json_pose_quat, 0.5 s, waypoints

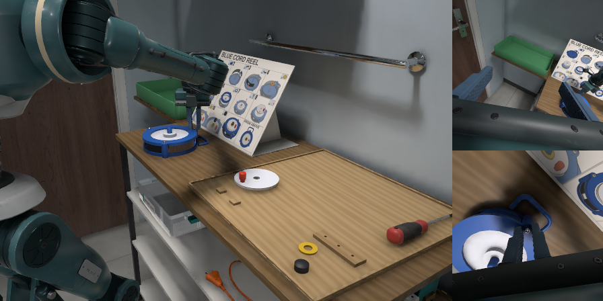R 569 -210 60, 2 -1 -100, 24 -97 1, 16. L 451 265 417, 87 -31 -38, -34 -94 -1, 110. Base. Camera -541 -697 459, 88 30 -38, 32 -95 0
{"right": {"position": [0.569, -0.210, 0.060], "rotation": [0.004, 0.992, 0.123, 0.011], "gripper": 0.016}, "left": {"position": [0.451, 0.265, 0.417], "rotation": [0.093, 0.816, -0.149, 0.551], "gripper": 0.110}, "base": [0.000, 0.000, 0.000]}

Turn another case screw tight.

{"right": {"position": [0.569, -0.210, 0.061], "rotation": [0.009, 0.790, 0.612, 0.005]}, "left": {"position": [0.450, 0.265, 0.418], "rotation": [0.093, 0.816, -0.149, 0.550]}}
